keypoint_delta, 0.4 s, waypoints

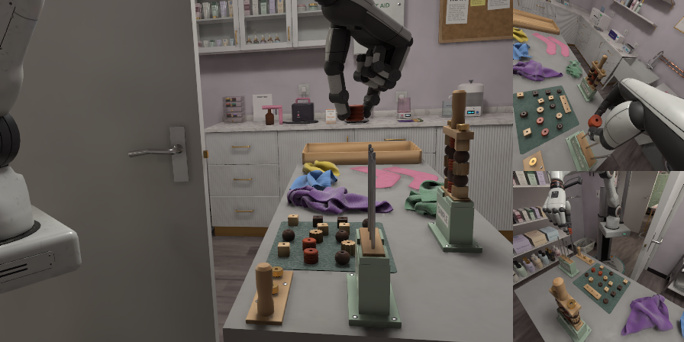R 169 52 753, -7 99 12, 89 0 45, 13, tips 21 42 176, 22 89 177, 9 64 89, -15 61 80, -31 59 73. Base. Camera 1187, -1 20 98, 100 5 0

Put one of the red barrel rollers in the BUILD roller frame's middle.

R515516446512499507489499494t501513497i502487496m500500500r500501500l501500500 B499500500
